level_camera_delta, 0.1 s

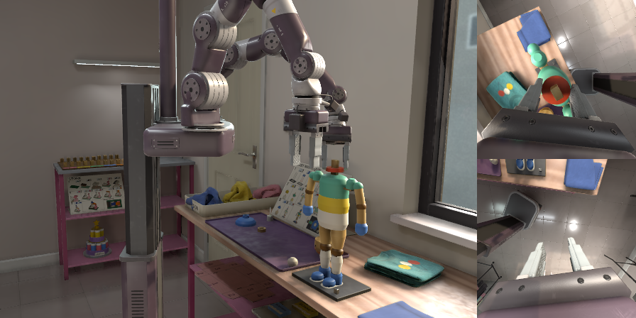R 160 159 1012, 0 100 0, 72 0 -70, 45. L 303 218 1317, -4 94 -35, -99 1 14, 54. Base. Camera 606, 0 15 99, 100 -1 0

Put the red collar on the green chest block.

R500500500 L500506500500500500490
